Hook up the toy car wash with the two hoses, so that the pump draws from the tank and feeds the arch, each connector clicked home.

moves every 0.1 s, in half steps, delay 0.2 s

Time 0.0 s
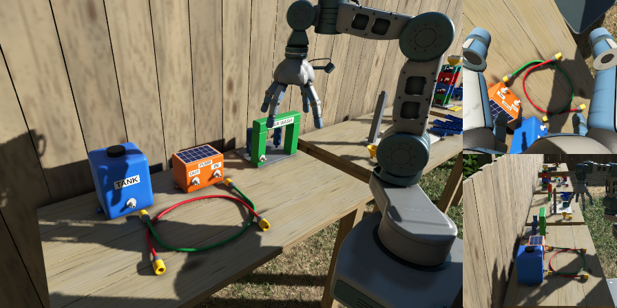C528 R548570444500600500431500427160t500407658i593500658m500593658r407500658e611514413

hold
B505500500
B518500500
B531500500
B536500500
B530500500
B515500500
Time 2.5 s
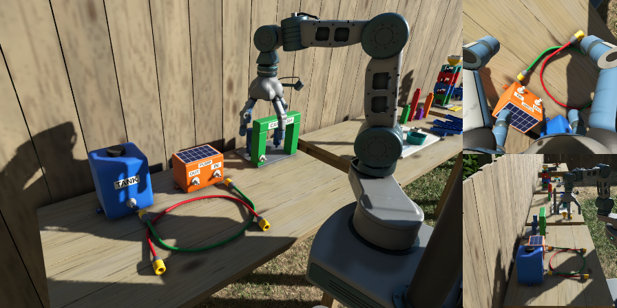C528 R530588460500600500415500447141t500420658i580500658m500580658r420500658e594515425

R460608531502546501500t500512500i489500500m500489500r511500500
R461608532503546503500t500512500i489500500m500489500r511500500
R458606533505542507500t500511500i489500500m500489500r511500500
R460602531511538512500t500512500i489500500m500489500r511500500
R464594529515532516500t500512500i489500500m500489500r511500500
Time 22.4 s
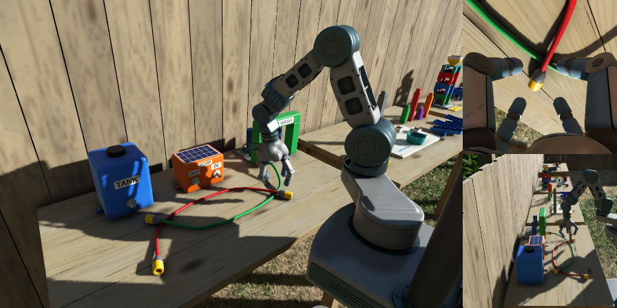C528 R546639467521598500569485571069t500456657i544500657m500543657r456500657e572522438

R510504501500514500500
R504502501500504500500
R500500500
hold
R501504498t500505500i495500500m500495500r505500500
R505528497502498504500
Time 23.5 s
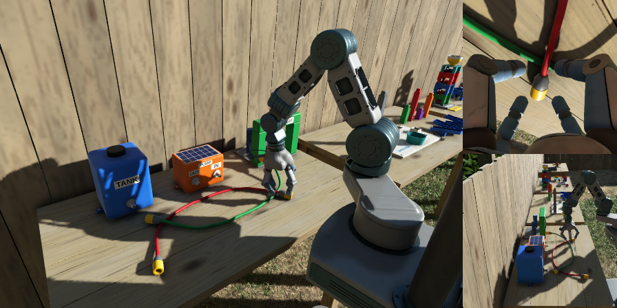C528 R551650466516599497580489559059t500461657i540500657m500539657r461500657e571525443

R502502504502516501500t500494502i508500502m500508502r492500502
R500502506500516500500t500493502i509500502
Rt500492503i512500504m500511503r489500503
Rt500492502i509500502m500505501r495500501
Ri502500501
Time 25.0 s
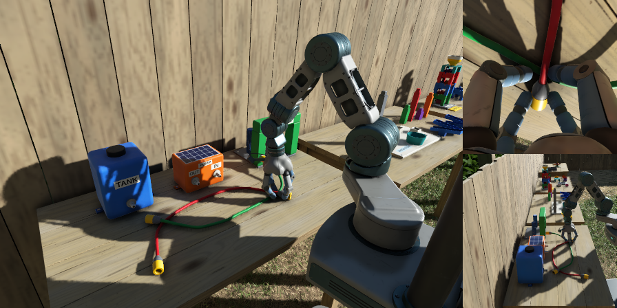C528 R550654466515599496586490550037t500473658i529500659m500528659r472500659e569527446

Rt500513497i488500493m500484494r516500494
Ri488500494m500485494r517500494
Rt500502499i486500493m500484493r518500493
Rt500503499i485500493m500482493r519500492
R497484500500494497500t500504498i484500492m500481492r521500491
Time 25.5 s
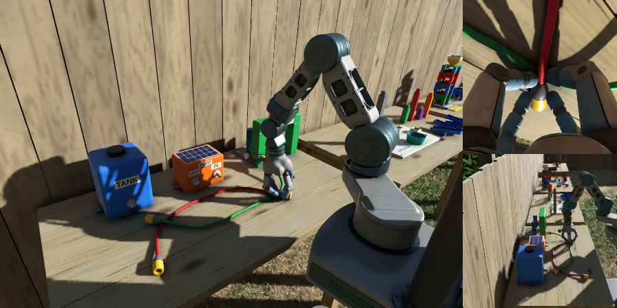C528 R551654467515599496586489549024t500483654i525500657m500526657r472500658e568527446

R494460500498488496500t500505498i483500492m500480491r522500491
R490448499498486493500t500506497i482500491m500479490r523500490
R490450499498488493500t500507497i481500491m500478490r524500489
R493468499498492496500t500507496i480500490m500477489r526500488
Rt500508496i479500489m500476488r527500487
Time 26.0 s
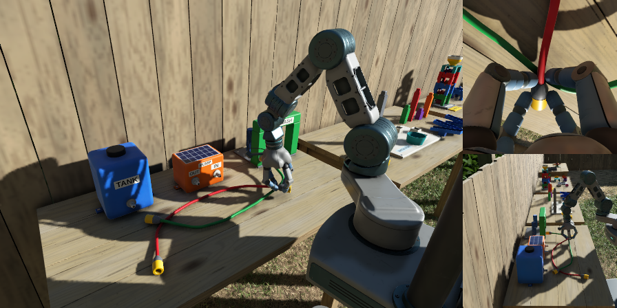C528 R549646467519598496582486556023t500483654i523500657m500525657r472500658e570524442

Rt500509495i478500488m500475487r528500486
Ri478500488m500474486r529500486
Rt500509496i492500496m500473485r530500485
R500498500i513500501
Rm500473486
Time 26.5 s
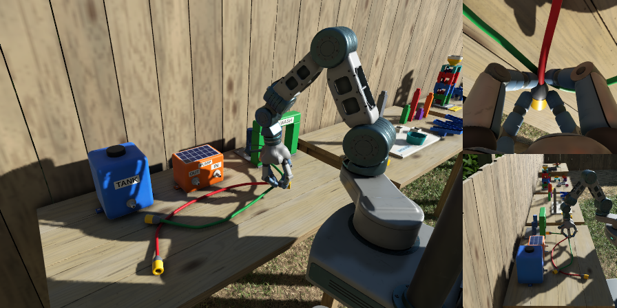C528 R549643467520598496580486558023t500483654i522500656m500525657r472500658e571523441

Rt500508497i514500502r528500486
Rt500506497i508500501m500472485
Rm500471485r526500487
Rr526501487
hold
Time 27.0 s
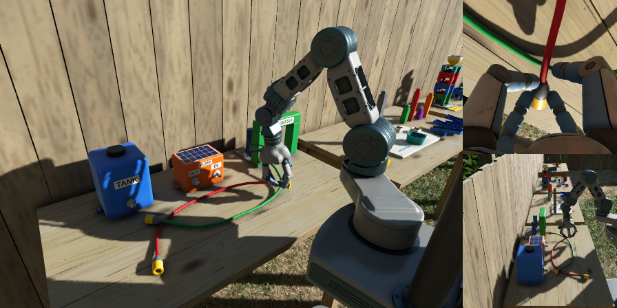C528 R549643467520598496580486558021t500486654i535500658m500526658r474500657e571523441

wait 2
Ri491500502
hold
Ri491500502
Ri488500499
Ri487500498
hold
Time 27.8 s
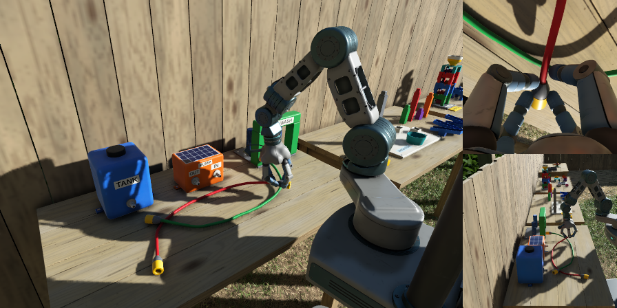C528 R549643467520598496580486558021t500486653i529500660m500526658r474500657e571523441

hold
hold
hold
R492492501500484500500
R480484501500468500500
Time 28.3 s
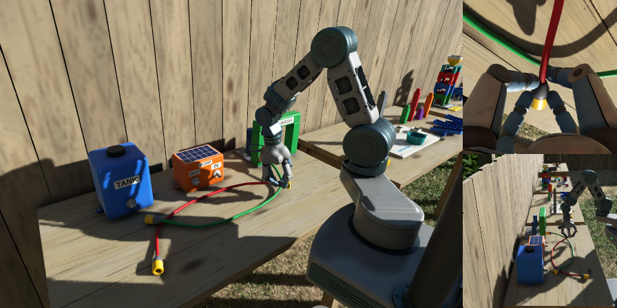C528 R549643467520598496580486558021t500486653i524500660m500526658r474500658e571523441

R470480498501452498500
R464480495501438498500e493498478
R460484494500432500500e494500479
R463490494500430500500e492500482
R464496492501430498500
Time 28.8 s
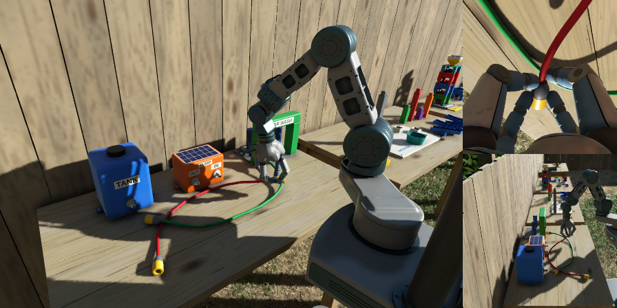C528 R542639467520598505551485585021t500486653i524500660m500526658r474500658e570522437

R465500491501430498500
R465502491501428498500
R465502491501428498500
R465500491500430500500
R467500492500430500500
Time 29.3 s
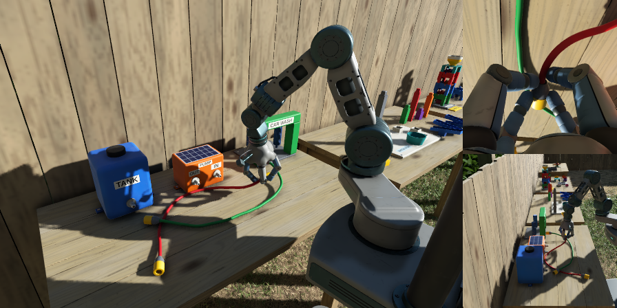C528 R532638465514597518488484598021t500486653i524500660m500526658r474500658e567522432

R467502492500430500500
R465502491502430501500
R465502491502430501500
R467502492502430501500
R467502495500430500500
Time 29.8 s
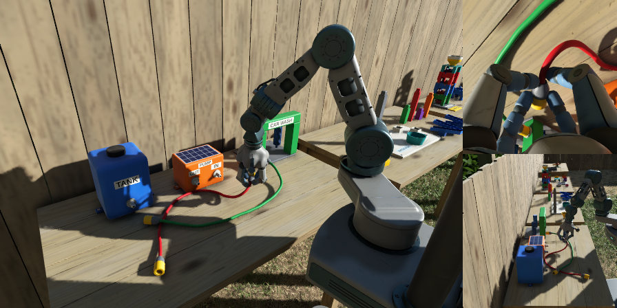C528 R523638463500597523431483570021t500486653i524500660m500526658r474500658e567521430

R463506497500432500500
R454516510502438501500
R448528523502448501500
R452530527500466500500
R463524524500482500500e473530522
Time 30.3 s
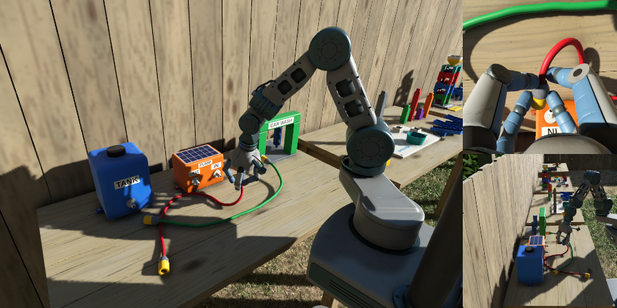C528 R512641463486597520403483517021t500486653i524500660m500526658r474500658e565523431

R483512514
R498504506
R500500500
hold
hold
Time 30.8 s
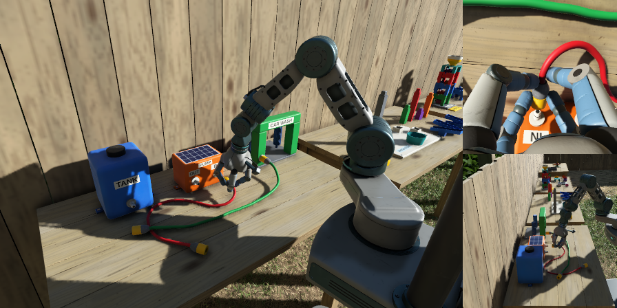C528 R505645467484597518402483505021t500485654i524500660m500526658r474500658e559528436

R492498512497496497500
R483496525494494495500
R481498528495494496500
R483498522
R486498519
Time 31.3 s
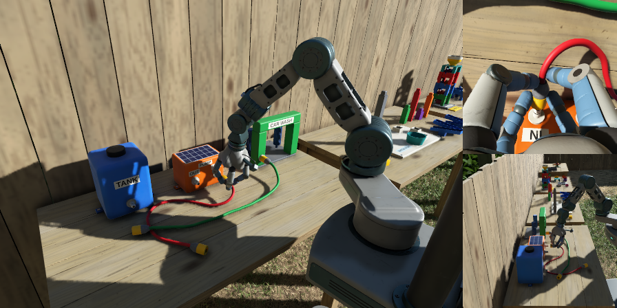C528 R504645470486598516401485504021t500485654i524500660m500526658r474500658e558530438

R484500521500500500500
R484502521
R486500519
R485498524
R482500527
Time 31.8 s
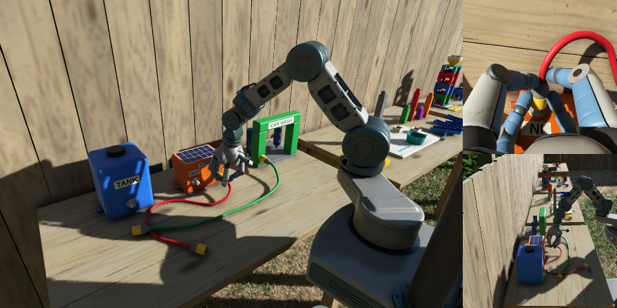C528 R499645475487598515401486502022t500485654i524500660m500526658r474500658e555532441

R481500528
R477500533r522500490
hold
R480502525
Rm500481491
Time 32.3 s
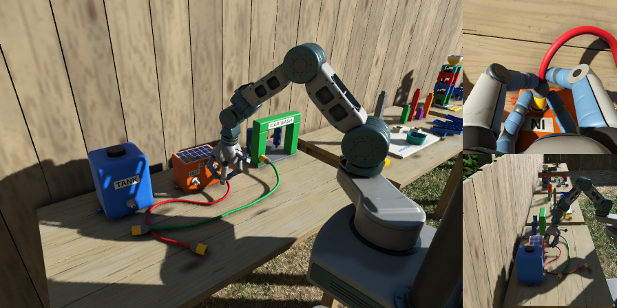C528 R498645478487598515401487503022t500485654i523500660m500526658r475500658e553534442

hold
R482500524r513500494
R491500513
R499500502
R503500497
R505500494
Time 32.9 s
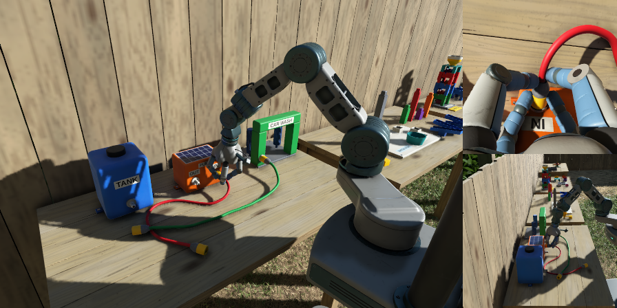C528 R498645478486598515401486503022t500485654i523500660m500526658r474500658e553533442

R505500494
hold
hold
Rt500477504i513500496m500509499r492500499
R504498495t500466504i522500495m500518499r483500499
Rt500465504i525500495m500520499r481500499
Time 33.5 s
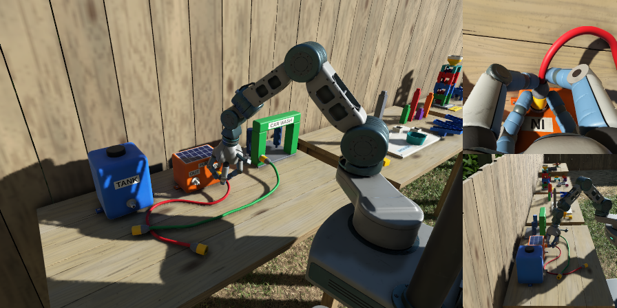C528 R498645477486598515401485503022t500485653i523500660m500526658r473500658e554533442

R501496498t500489501i513500499m500512500r488500500
R500498500t500503500i502500501m500502500r498500500
Ri497500502m500497500
Rr503500500
Rt500502500i498500501
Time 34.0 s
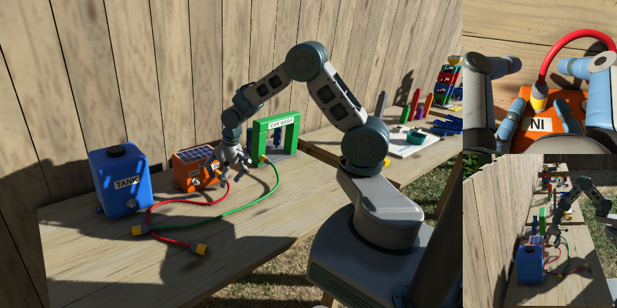C528 R498644477486598515401486502070t500455658i544500656m500544657r456500657e555532441

R501496498t500497499i503500500m500503500r497500500
R509480487500496500500
R518460470500490500500t500497500i503500500
R519436451500482500500
R510426434500474500500
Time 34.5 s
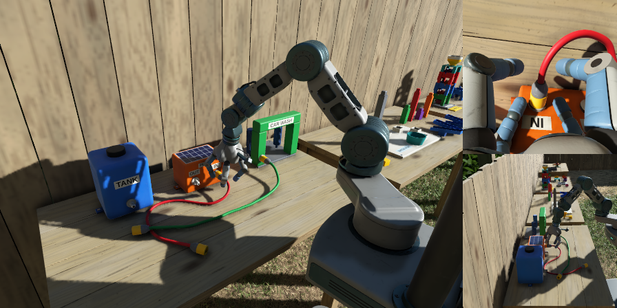C528 R499642476486598515401486501067t500457657i543500657m500543657r457500657e556531440

R479438421500466500500
R446458416500462500500
R418480420498460499500
R406496425498460499500
R402504430500462500500
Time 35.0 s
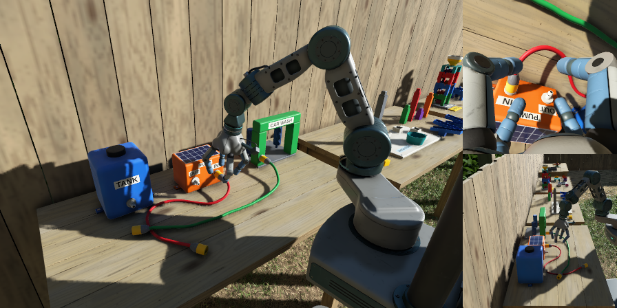C528 R496627458482598511404485476070t500455658i544500657m500544657r455500657e564522431

R402506430500462500500e431528482
R402504430500462500500e429532481
R402504430499462502500e428532479
R403508428500464503500e428538476
R406514431502466501500e426540472
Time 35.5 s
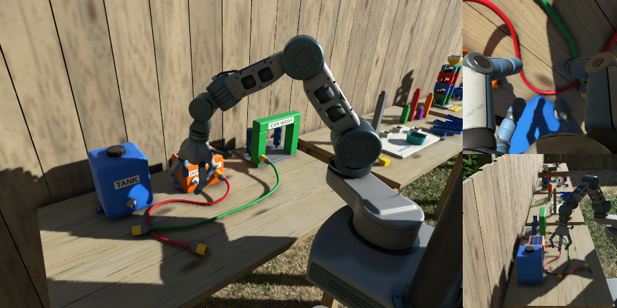C528 R471627438480598504419486443070t500455658i544500657m500544657r455500657e546528425

R415526431500470500500
R423536436499474502500
R444538451500484503500
R468530470500492503500
R486516485
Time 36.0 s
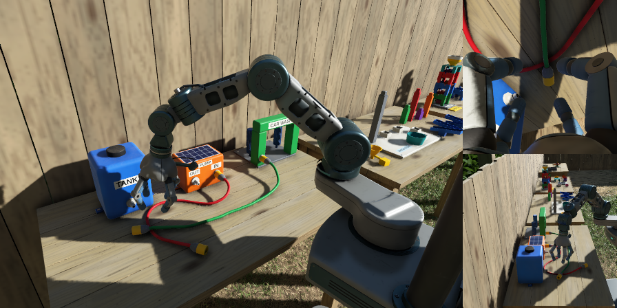C528 R446633419481598498439486422070t500455658i544500657m500544657r455500657e525539418

hold
hold
hold
R503520505500488497500t500505500i495500500m500496500r505500500
R504542511501474496500
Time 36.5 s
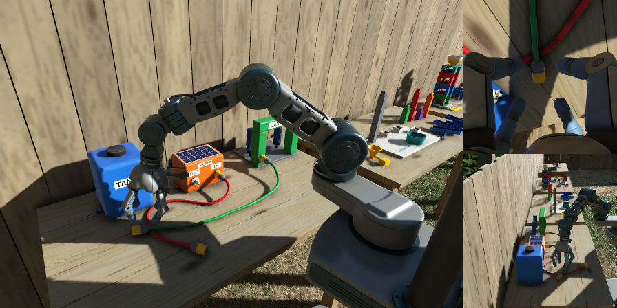C528 R442637415480598497442485419070t500455658i544500657m500544657r455500657e521543416

R504562514502468494500t500505500i495500500m500496500
R505568512502468494500t500503499i496500499m500496499r504500499
R503558508501480496500t500510497i486500496m500486496r514500496
R502542504t500503499i496500499m500497499r504500499
R502522501500498500500t500498501i502500501m500502501r498500501
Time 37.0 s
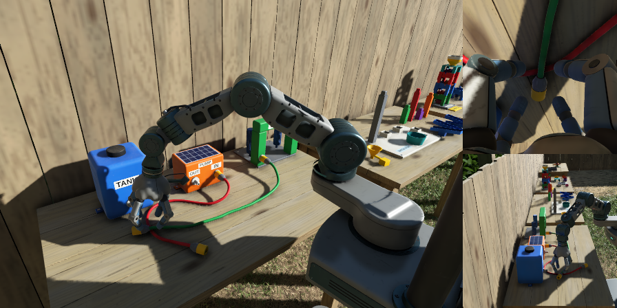C528 R443648417485599494460489409060t500461657i539500657m500540657r460500657e516550418

Ri507500503m500506503
Ri507500502m500504502
R500500500
Rt500498500
hold
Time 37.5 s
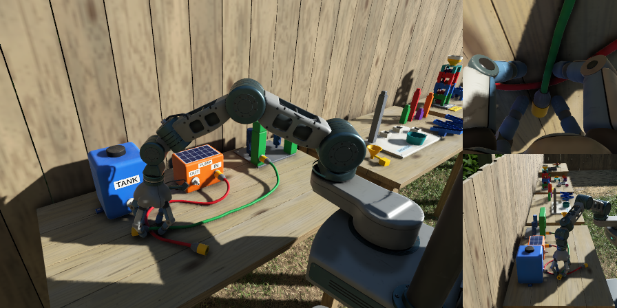C528 R443654418486599494464489407057t500462657i537500657m500539657r462500657e515553418

Rt500502500i498500500m500496500r503500500
R498502496500508500500t500511500i489500500m500488500r511500500
R495502490500516500500m500488500r511500500
R495502490500512500500t500511500i488500500m500491500r511500500
Rt500511500i488500500m500503499r512500500
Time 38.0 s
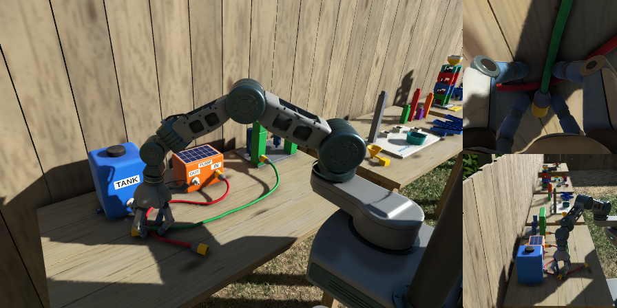C528 R443654417486599494460489409047t500467657i534500657m500533658r467500657e514553418

Rt500504499i493500498m500491497r507500498
Rt500518491i471500484m500467484r530500484
Rt500529481i455500466m500448466r546500465
Rt500531478i452500459m500444456r552500456
Rt500526481i457500463r551500457
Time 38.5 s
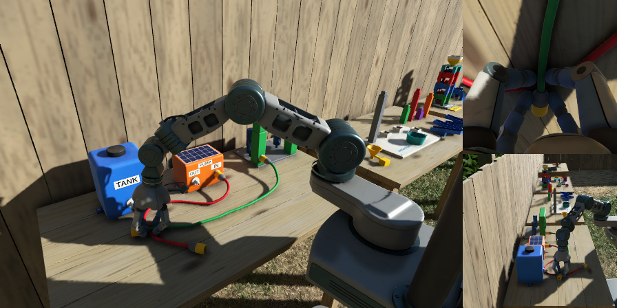C528 R443654416486599495457489410030t500480655i523500656m500529657r475500658e514553417

R499500502500502500500t500524483i459500465m500446457
Ri459500465
hold
R502502501
hold
